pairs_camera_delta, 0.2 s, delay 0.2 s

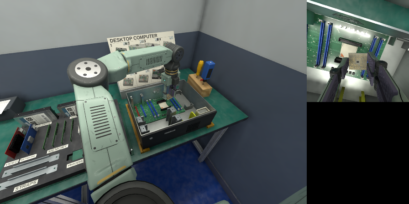R 88 -41 704, 0 72 70, 80 -42 43, 39. Base. Camera 513, 0 -72 -69

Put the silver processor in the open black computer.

position x=-87 y=-22 z=-45 rotation rx=-0.4 ry=-8.2 rz=-8.1 grip=-13 | base forward=+0 left=+0 turn_left=+0.0
